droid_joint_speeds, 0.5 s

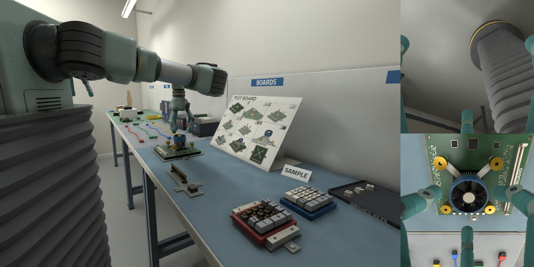R joints 73 56 -70 95 -140 121 85, 501 -365 114, -2 0 -100, 0 100 0, 70, tips 0 -43 147, 37 21 146, -37 21 147. L joints 108 27 -87 106 -112 118 -50, 444 90 283, 0 0 -100, 0 -100 0, 142, tips 0 82 147, 71 -41 147, -71 -41 147. Torso joints 377. Base. Camera -410 -476 300, 97 2 -22, 1 -100 -1

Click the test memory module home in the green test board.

[0.02, 0.02, 0.00, 0.04, 0.01, 0.03, 0.00, 0.72, 0.000, 0.035, 0.000, -0.027, -0.016, 0.001, 0.030, -0.016, 0.000, 0.00, 0.00, 0.00, 0.00, 0.00, 0.00, 0.00, 0.00, 0.000, 0.000, 0.000, 0.000, 0.000, 0.000, 0.000, 0.000, 0.000, 0.000, 0.000, 0.000, 0.000]
